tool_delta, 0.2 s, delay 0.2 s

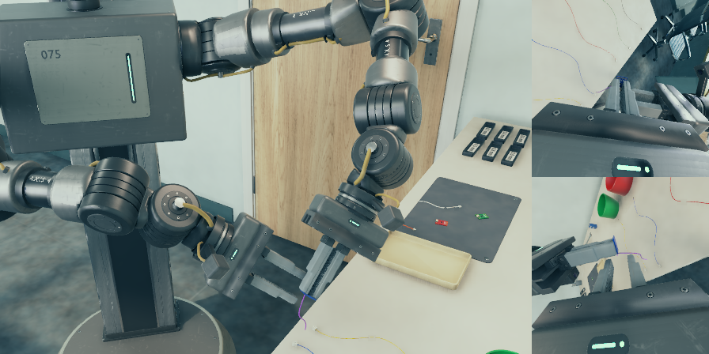R 39 510 605, 84 54 -6, -50 73 -46, 26. L 63 496 585, -50 73 -46, -85 -52 8, 6. Camera 645, 0 48 88, 100 0 0

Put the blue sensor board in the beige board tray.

R524542451497509505500 L486477468513498484494
